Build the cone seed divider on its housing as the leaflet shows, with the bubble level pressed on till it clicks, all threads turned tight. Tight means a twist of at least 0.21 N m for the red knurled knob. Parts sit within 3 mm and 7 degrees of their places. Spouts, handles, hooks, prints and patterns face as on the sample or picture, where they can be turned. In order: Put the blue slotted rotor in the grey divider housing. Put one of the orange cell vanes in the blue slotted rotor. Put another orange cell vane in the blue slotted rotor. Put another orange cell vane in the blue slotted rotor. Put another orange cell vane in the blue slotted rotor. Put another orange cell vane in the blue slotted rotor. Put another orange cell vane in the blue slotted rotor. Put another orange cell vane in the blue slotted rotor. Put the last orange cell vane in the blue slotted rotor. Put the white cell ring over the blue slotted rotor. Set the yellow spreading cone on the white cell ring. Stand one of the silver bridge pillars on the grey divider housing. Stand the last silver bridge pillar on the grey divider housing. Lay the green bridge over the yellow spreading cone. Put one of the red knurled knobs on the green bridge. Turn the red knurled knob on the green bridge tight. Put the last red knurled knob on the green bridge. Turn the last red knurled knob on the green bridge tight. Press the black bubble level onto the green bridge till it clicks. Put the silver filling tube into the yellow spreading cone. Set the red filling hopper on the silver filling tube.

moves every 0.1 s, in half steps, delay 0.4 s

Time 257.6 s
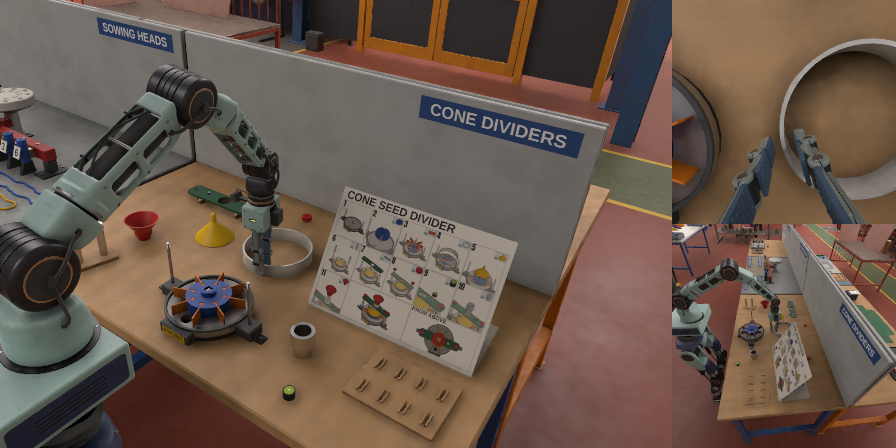C532 R463709543500600500532500595028e439580482

R500498500500502500472
hold
hold
hold
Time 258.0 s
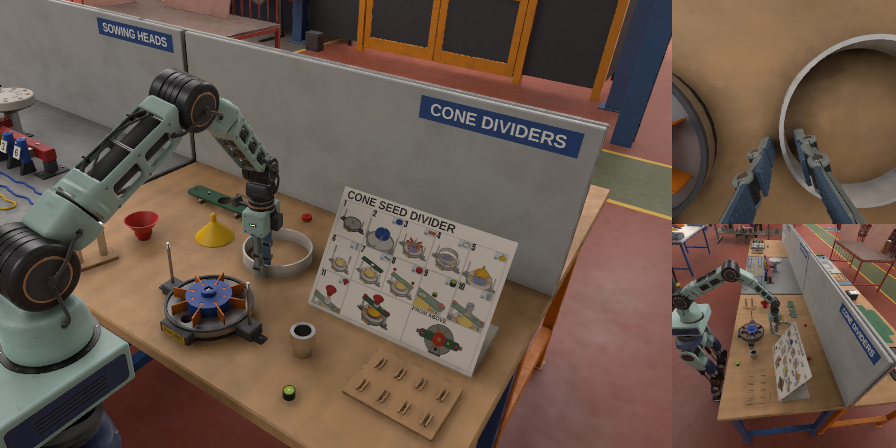C532 R463711543500600500532500595028e439581483

hold
hold
hold
hold
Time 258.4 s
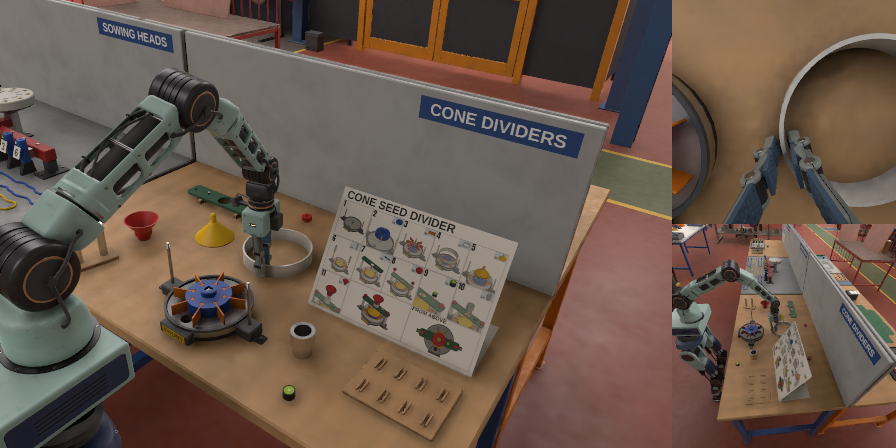C532 R463710543500600500533500594009e439581483

R500488500
R496472497
R484450485500510500500
R466438472500520500500
R450442457500530500500
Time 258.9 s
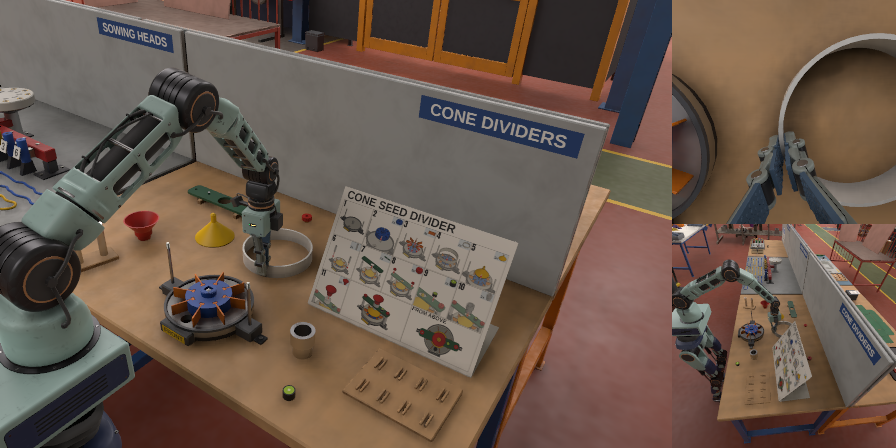C532 R463710543500600500533500594005e439581483

R440458449500536500500
R436468446500538500500e447440472
R439472447498536501500e448448474
R438472446499538503500e450452471
